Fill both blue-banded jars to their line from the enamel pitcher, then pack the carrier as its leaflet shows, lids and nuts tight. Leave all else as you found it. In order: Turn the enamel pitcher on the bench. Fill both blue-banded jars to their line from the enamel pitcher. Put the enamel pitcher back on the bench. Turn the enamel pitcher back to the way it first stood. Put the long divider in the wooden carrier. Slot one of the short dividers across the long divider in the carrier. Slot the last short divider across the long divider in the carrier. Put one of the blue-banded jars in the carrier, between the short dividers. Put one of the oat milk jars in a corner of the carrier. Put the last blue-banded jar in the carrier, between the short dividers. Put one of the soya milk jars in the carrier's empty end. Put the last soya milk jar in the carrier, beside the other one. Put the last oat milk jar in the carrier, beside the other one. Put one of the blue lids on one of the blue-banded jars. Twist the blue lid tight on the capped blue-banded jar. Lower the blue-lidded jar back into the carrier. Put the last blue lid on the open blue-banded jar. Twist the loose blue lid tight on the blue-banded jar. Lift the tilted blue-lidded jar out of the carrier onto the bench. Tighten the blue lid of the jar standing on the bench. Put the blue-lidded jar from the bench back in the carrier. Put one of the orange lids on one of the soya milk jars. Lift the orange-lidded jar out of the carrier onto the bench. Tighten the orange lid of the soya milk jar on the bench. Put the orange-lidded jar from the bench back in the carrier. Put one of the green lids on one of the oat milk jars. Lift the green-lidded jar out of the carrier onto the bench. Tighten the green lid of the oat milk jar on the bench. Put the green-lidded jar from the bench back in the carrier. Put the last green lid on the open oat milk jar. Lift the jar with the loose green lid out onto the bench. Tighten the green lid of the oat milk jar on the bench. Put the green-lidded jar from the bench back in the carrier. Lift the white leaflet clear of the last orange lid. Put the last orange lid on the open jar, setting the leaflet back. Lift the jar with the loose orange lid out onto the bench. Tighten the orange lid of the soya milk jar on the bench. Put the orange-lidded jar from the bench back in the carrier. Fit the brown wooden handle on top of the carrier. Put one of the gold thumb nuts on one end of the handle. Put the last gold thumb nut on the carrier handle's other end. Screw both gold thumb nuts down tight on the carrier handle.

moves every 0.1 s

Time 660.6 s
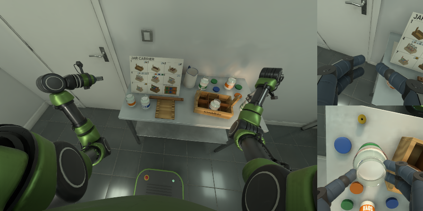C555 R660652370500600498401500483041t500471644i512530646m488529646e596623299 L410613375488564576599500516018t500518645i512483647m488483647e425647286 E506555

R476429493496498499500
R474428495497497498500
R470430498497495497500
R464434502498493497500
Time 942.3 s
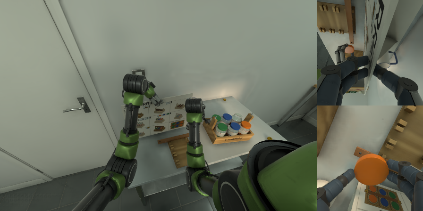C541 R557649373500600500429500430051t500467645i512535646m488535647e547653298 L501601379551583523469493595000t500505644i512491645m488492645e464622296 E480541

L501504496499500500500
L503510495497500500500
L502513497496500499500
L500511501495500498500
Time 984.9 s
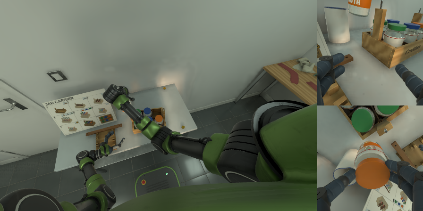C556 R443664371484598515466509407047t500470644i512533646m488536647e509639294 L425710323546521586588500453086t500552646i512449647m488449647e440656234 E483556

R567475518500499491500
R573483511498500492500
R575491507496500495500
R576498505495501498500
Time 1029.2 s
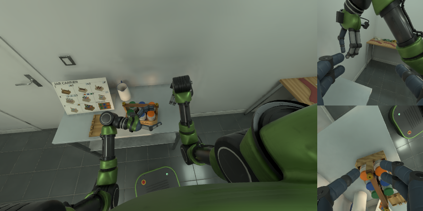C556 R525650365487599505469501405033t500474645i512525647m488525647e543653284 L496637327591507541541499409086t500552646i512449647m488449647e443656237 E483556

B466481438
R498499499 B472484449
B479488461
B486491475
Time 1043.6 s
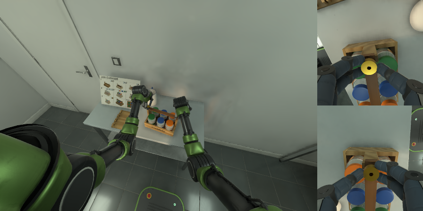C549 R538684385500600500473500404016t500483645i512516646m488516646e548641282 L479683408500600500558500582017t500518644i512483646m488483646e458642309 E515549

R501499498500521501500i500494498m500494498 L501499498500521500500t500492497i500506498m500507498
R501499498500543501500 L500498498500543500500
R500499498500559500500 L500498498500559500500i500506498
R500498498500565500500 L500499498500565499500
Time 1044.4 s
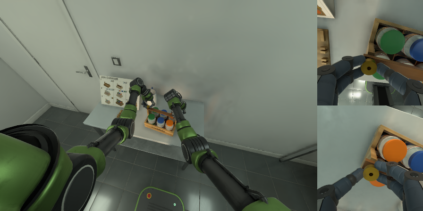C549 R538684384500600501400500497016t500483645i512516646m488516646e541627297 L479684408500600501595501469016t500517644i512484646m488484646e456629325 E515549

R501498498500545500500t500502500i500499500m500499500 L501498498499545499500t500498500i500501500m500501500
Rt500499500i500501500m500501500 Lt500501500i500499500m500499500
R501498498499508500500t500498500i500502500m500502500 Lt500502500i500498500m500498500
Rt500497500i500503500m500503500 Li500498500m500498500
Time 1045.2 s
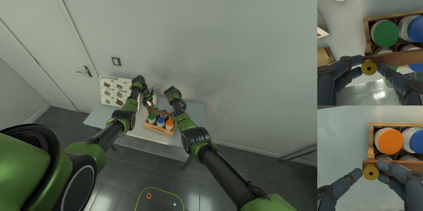C549 R538683384500600500404500527024t500479646i512519646m488519646e540618304 L480683408500600500582499443022t500520645i512481646m488481647e457621331 E515549

R500500498500478500500 L500499499501479500500
R500500499500457500500 L500499499500457501500
R500500498500441500500 L500499498500441500500
R501498498501435500500i500501500m500501500 L501498498500435500500
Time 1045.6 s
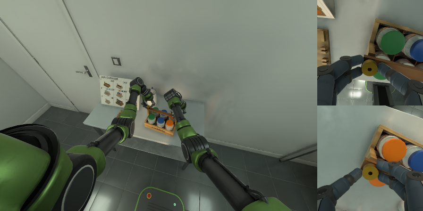C549 R538684384499600500402499478024t500479646i512519646m488519646e541626297 L479684408499600500599501488022t500520645i512481646m488481647e456628325 E515549

R501498497501434500500t500499500i500502500 L501498498501434499500t500499499
R502499498501434499500m500501500 L501498499500434500500
R502500499501434499500m500501500 L501499499500434500500
R502500500501438499500t500504500i500497500m500496500 L501499499501438500500t500502501i500503501m500503500
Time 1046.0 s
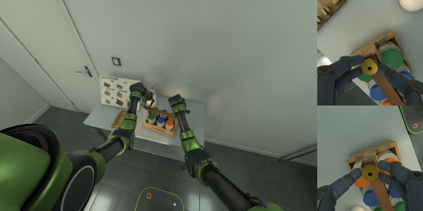C549 R538684384500600500446500416026t500478646i512521646m488521646e545638286 L479683408500600499579501561022t500520644i512481646m488481647e456639314 E515549

R501499500501456500500t500505500i500496500 L502499499502456500500t500503501
R501499499501477500500t500505500m500496500 L501499499502477500500t500501501i500499500m500501500
Rt500501499i500501500m500501500 Lt500495499i500502499m500504499
Rt500504498i500499499m500498499 Lt500491497i500505497m500507497
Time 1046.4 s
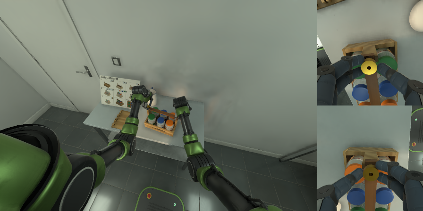C549 R538684385501600500473501404020t500481645i512518646m488518646e548641283 L479683409500600501558500582020t500519645i512482646m488483647e458642309 E515549

R500499499t500505498i500498499m500497499 L500499499500500500500t500491497i500506498m500508497
Ri500497499 Lm500507498
Rt500505498m500497499 Lt500496499i500503499m500505498
R500499498500503500500i500497500m500496499 L501499498500504500500
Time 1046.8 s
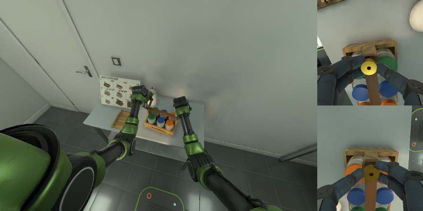C549 R538684385500600500473500404018t500482645i512517646m488517646e548641282 L479683408500600500558500582017t500518644i512483646m488483646e458642309 E515549

R500499498500521501500t500506499 L501499498500522500500
R500499498500543501500 L501499498500543500500
R500499498500559500500t500506498i500497499m500496499 L501499498500559500500
R500499498500565500500t500508497m500495499 L500499498500565500500
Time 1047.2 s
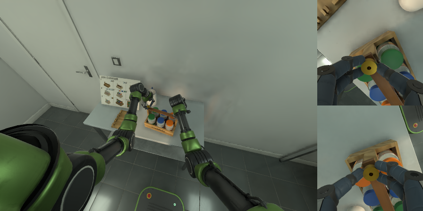C549 R538684384499600500432499427017t500482645i512516646m488516646e545638286 L479684408499600500589501545017t500518644i512483646m488483646e456639313 E515549

R500499498500567499500i500496498m500495498 L500499498500566499500
R501499498500567500500t500509496m500495498 L501498498500566499500t500495499m500506499
R501499498500567499500t500509497 L501498498500566499500t500494498i500505499
R501498498500563499500t500506498i500497499m500496499 L501498498500563500500t500495498i500504499m500505498
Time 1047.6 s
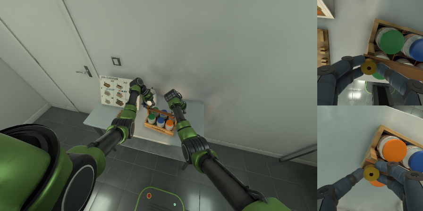C549 R538684384499600501400499497016t500483645i512516645m488516646e541627297 L479684408500600501595500469017t500518644i512484646m488483646e456629325 E515549

R501498498499545499500t500502500i500499500m500499500 L501498498499544500500t500499499i500501499m500502499
R501498498499524499500t500499500i500501500m500501500 L501498498499523500500t500501500i500499500m500499500
Rt500498500i500502500m500502500 Lt500502500i500498500m500498500
R501498498500502500500t500497500i500503500m500503500
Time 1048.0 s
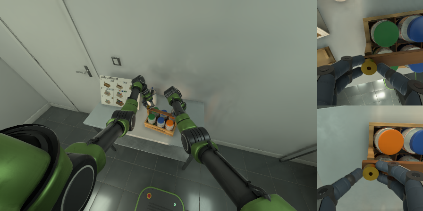C549 R538684384501600500403500526020t500480645i512518646m488517646e540618304 L480683408501600500582500443021t500520644i512482646m488481646e457621331 E515549

Lt500501500
Ri500501500
Ri500501500m500502500
R501499498500497500500t500499500 L500499499500497500500
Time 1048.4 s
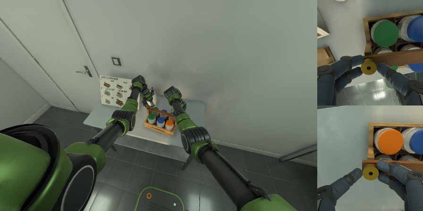C549 R538684384500600500404500526024t500479645i512520646m488520646e540618304 L480683408500600500582500443022t500520644i512482646m488481646e457621331 E515549

R501499498500478500500i500502501 L500499499500479500500
R501500498500457500500 L500499499500457500500
R501500498500441500500 L501499498500441500500i500499500m500499500
R501498498501436500500m500501500 L501498497500435500500
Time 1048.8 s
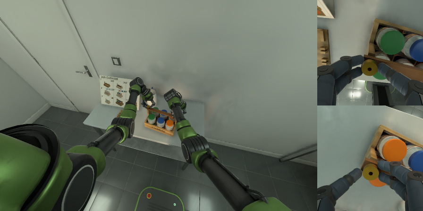C549 R538684384500600500402500478026t500478645i512521647m488521646e541627297 L479683408500600500599500488022t500520644i512481646m488481646e456629325 E515549

R501498498501434500500 L501498498501434500500
R501499498501434500500 L501499499501434500500
R501500499501434499500 L501500499501434500500t500499500
R501500500501438499500 L501500499501438500500
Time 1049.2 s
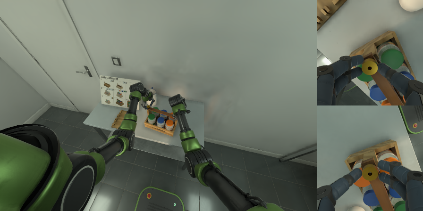C549 R538684384500600500446500416027t500478645i512521647m488522646e545638286 L479683408500600500579500561023t500520644i512481646m488480646e456639313 E515549

R501499500501456500500 L502499499501456500500t500501500i500499500
R501499499501477500500 L501498499501477500500
L501499499
Lt500501501m500499500
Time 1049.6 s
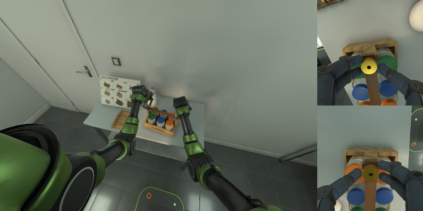C549 R538684385500600500473501404027t500478645i512521647m488522646e548641283 L479683409500600500558500582024t500521644i512480646m488480646e458642309 E515549

R500499499 L500500499500500500500i500499501
Rt500504500i500496500m500497500 Lt500498501i500502501m500504500
Rt500505500i500495500m500496500 Lt500496500i500504500
Ri500495500 Lt500495500i500505500m500505500
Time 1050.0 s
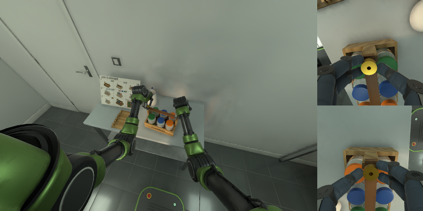C549 R538684385500600500473501404021t500481646i512518647m488519646e548641282 L479684408500600500558500582020t500519645i512482647m488482647e458642309 E515549

Rt500499500m500496500 Lt500498499i500502499m500501499
Rt500503499i500498499m500499500 Lt500496498i500503498m500503498
Rt500507497i500495498m500497499 Lt500494497i500504498m500504498
R501499499500503500500t500510496i500493497m500495498 L500498499500504500500t500494498m500505499
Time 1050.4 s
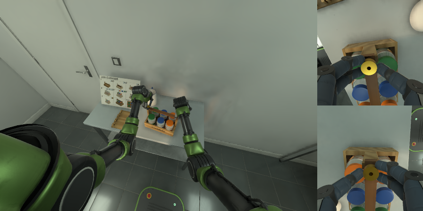C549 R538684385500600500473501404018t500482645i512517646m488517646e548641282 L479684408500600500558500582018t500518644i512483646m488483646e458642309 E515549

R501499498500521501500 L500498498500522500500i500504499
R501499498500542501500t500509497i500493498m500495498 L500498498500543500500
R500499497500559500500 L501498498500558500500
R500498498500565500500t500507498i500495499m500496499 L501498498500565500500t500493498i500505499m500505498
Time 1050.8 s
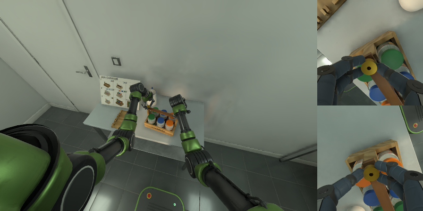C549 R538684384499600500432499427016t500483644i512516646m488516646e545638286 L479684408499600500589501546018t500518645i512483646m488483646e456639313 E515549

R500498498500567499500t500508497i500494498 L500498498500566499500t500492498m500506498
R501498498500567499500t500509497m500496499 L500498498500567499500
R501498498500567499500 L500498498500567499500t500492497i500506498m500507498
R501498498500563500500t500506498i500496499 L501498498500563499500t500494498i500504499m500505499
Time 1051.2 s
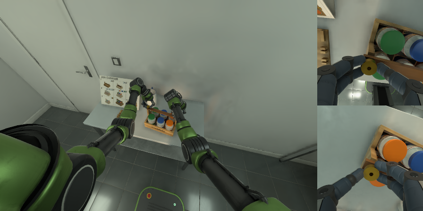C549 R538684384499600501400499497016t500483644i512516646m488516646e541627297 L479684408499600501595501469017t500518645i512484646m488483646e456629325 E515549

R501498498499545499500t500502500i500498500m500499500 L501498498499545499500t500498500i500501500m500502500
R501498498499524499500t500499500i500501500m500501500 Lt500501500i500499500m500499500
Rt500498500i500502500m500502500 L501498498499508500500t500502500i500497500m500498500
Rt500498500i500503500m500503500 Lt500502500i500497500m500497500
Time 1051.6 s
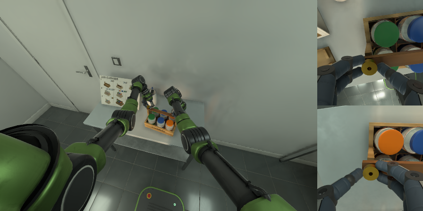C549 R538684384501600500404501527020t500480645i512518647m488518646e540618304 L480683408501600500582500442021t500520645i512482646m488482647e457621331 E515549

hold
hold
Ri500502500 Li500499500
R501499498500496501500t500499500m500501500 L500499498500496500500t500501500i500499500m500499500
